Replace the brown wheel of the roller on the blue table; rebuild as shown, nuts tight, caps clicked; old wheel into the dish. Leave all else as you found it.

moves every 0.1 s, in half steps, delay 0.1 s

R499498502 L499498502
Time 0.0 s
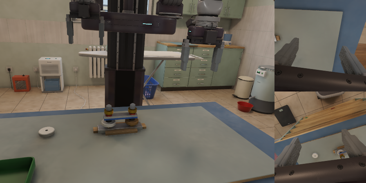C520 R456520425500600499599500512094e451398452 L553533403500600500599500512094e548415439

B502496502
B506485509
B511470517
B516457524
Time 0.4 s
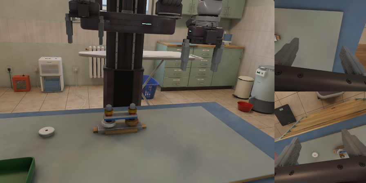C520 R454519422499600499599501514094e447398448 L551533403499600500599501515094e543415437

B520449529
B522446531
B521447530
B518455525
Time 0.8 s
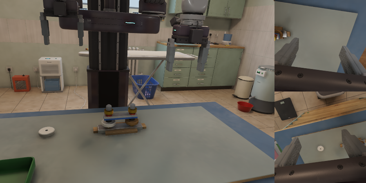C520 R439520406501600500597500523094e432398433 L537533395500600501597500523094e529415430

B513467519
B507482511
hold
hold
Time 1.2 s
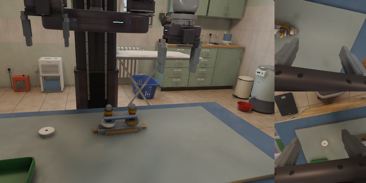C520 R434520400501600500596500526094e426398427 L533533393500600501596500527094e523415427

hold
hold
hold
hold
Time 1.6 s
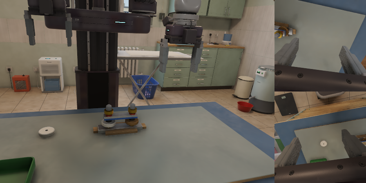C520 R435520400500600500596500526094e426398427 L533533393500600501596500527094e523415427

hold
hold
hold
hold
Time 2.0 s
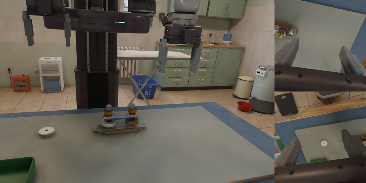C520 R435519400500600499597500526094e426398427 L533533393500600500596500527094e523415427

hold
R497498501
R499496502e495506513 L499496502e497504507
Re492510525 Le496508516
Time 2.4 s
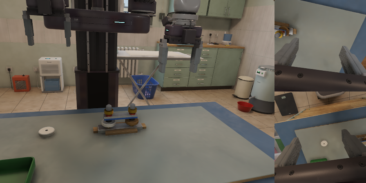C520 R435519400500600499597500526094e426399428 L533533393500600501596500527094e523415428

Re489516530 Le494512519
Re490518528 Le495512517
Re491518527 Le496514516
R498500499e492518525 Le494514515
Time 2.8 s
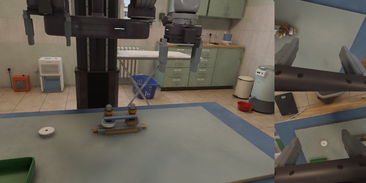C520 R435519400500600499596500526094e423402434 L533533393500600500596500527094e522418431

Re491518522 L498500499e495514513
R499502502e494516515 Le496512509
Re497508507 Le498506506
hold
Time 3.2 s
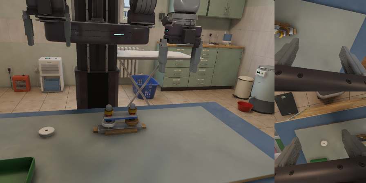C520 R435520400500600499597500526094e422405438 L533533393500600500596500527094e521420434

R499498502
hold
hold
R515508495500500500460 L485504494481532498460
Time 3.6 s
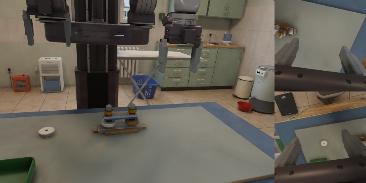C520 R435519400500600500596500526094e422405438 L533533393500600501596500527094e521420434

R531514487500500500460 L470508483464566498460
R545520480500500500460 L459510478460576498460
R551522476500500500473 L455510479464566502472
R555524473 L450512479467560506500
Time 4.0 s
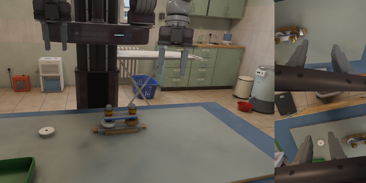C520 R443523396500600500597500526027e428408431 L525535389494597477598501480027e519420438

R563528470 L438514476465566511500
R575534467 L424516474462578518500
R586538461 L423512476460588528500
R590540456 L435506483463592536500
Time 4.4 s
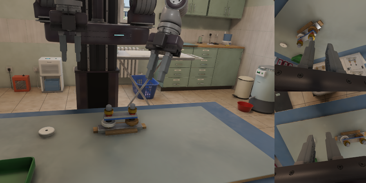C520 R458530389499600500597501526027e438416422 L511539384466587464574501433027e519433444

R593542455 L456500492471578533500
R590542456 L478498500482542521500
R578536464 L492498503
R558524477
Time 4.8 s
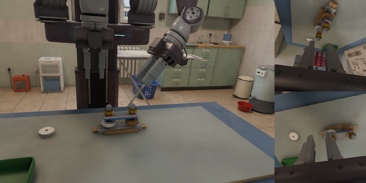C520 R477539379499600501597501526027e450427414 L506539382441575470546500411027e524441441

R537514485
R516506494
hold
hold
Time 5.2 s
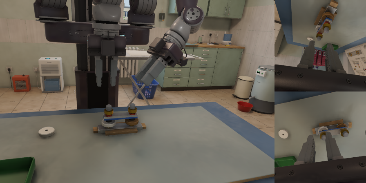C520 R482541377500600500596500526027e453431412 L505539383441575470546500411027e524442441

hold
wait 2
R497498503 L497496503
R497496503
hold
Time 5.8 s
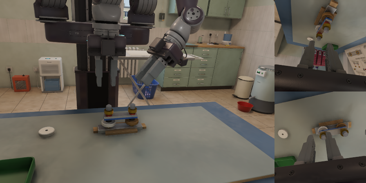C520 R481541377500600500596500526027e453430412 L505539383441575470546500411027e524441441

L497498501
hold
R500502500 L497500501500502500510
R505514489 L495518496
R510528476 L493538486
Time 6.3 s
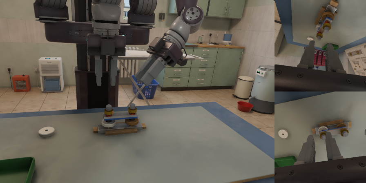C520 R482541377500600500596500526027e454432411 L505539383441575470545500411037e524443440

R513548469 L489554480
R513564471 L486558477
R507558483 L481558479501500498500
R502542496 L475552483
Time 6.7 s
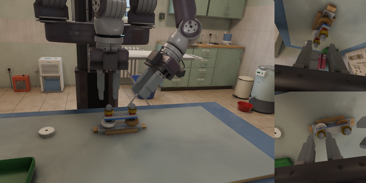C520 R484552371500600501597500526027e457443406 L503551378440575471545501411037e524453433

R498520504 L474538489498500499500
L479526493
L486514496
hold
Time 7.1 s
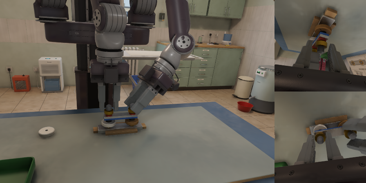C520 R485556371500600500597500526027e458444405 L498559376441575471544500410037e522458431

hold
hold
R499500502500500500473 L500498500500500500463
hold
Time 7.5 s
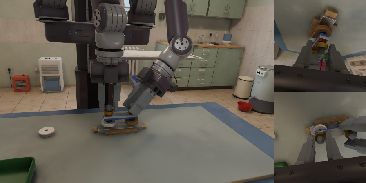C520 R485556371500600500597500526022e458445405 L498559375441575471544500410024e522458431

R498498499
L499500502
L496506500
L492512499
L491514501
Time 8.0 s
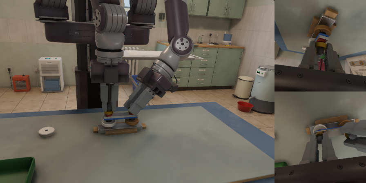C520 R485556371500600500596500526014e458445405 L498559375441575471545501411024e522459430

hold
hold
R499494502
R497490501
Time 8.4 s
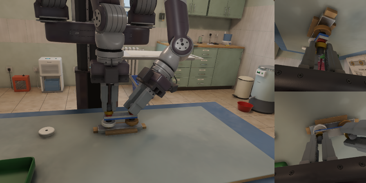C520 R485556371500600500596500526014e458445405 L498559375441575470545500411024e522459430

R497486501
R496486500
R498486499
R498484499
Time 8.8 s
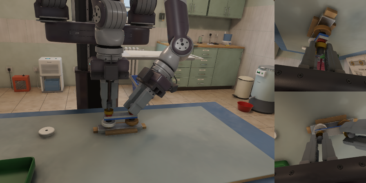C520 R484554371500600500596500526014e457443405 L498559375441575470545500411024e522459430

R500488500
R498494499
hold
hold
hold
